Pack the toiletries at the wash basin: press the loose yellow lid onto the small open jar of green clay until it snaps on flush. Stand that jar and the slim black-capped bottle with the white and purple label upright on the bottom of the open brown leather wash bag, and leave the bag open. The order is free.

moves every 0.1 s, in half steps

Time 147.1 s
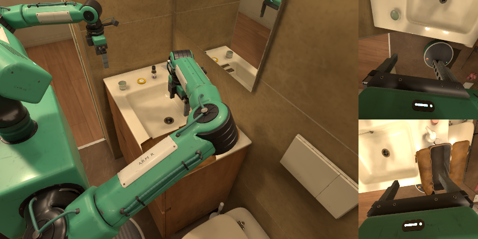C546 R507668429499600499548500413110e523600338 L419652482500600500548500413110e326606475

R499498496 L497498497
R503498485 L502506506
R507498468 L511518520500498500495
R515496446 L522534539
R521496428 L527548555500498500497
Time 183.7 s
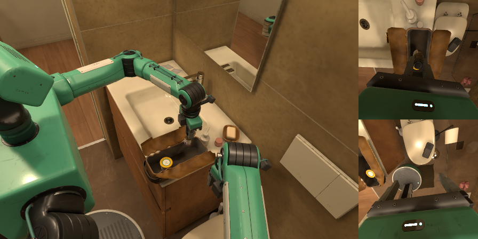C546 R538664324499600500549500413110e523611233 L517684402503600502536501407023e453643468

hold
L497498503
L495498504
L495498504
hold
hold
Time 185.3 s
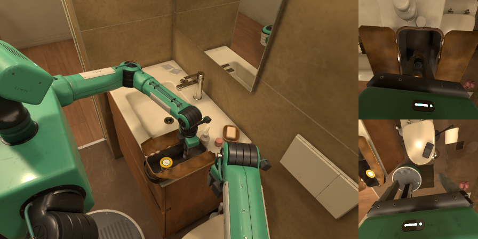C546 R538664324499600500549500413110e523610233 L518713402503600501537500407023e450658468

L498510501
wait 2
L497502500
L497504500
L496506501
hold
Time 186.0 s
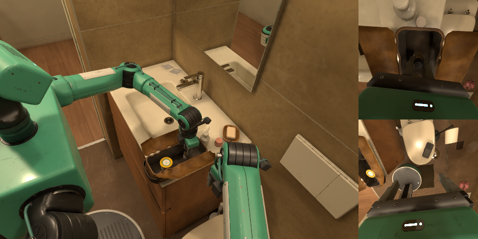C546 R538663324499600500549500413110e523610233 L518714402504600501537500407023e450658467

hold
L497506500500500500517
hold
hold
hold
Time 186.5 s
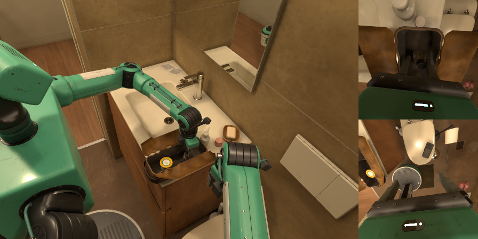C546 R538664324499600500549500413110e523610233 L518714402504600501536499407040e450659467

L495502504
L495488504
L497468503
L497444500
L496428498500500500519
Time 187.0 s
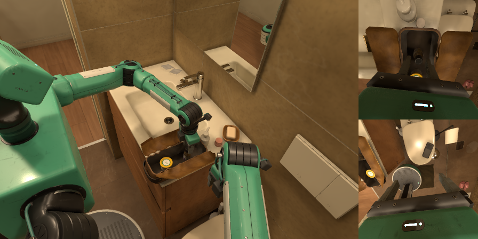C546 R538664324499600500549500413110e523610233 L518707402504600501537500407040e450656468

L494416499e510454502
L494412499500500500525
L494420499
L494434499500500500505
L496452498
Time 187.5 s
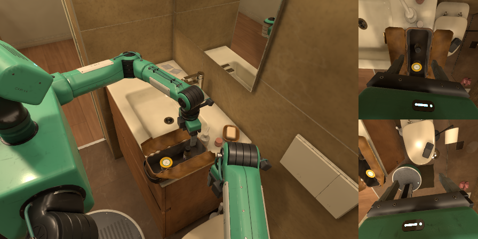C546 R538663324499600500549500413110e523610233 L517687402504600501537500407075e452645469

L497468500
L497484500
hold
hold
hold
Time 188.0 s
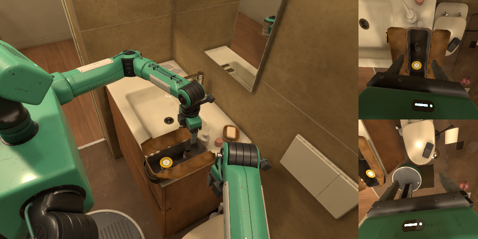C546 R538663324499600500549500413110e523610233 L517684402504600501537500407075e453643468

L496498501
hold
hold
hold
hold
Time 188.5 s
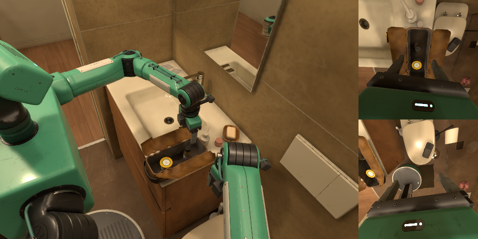C546 R538663324499600500549500413110e523610233 L517684402504600501537500407075e453643468

done
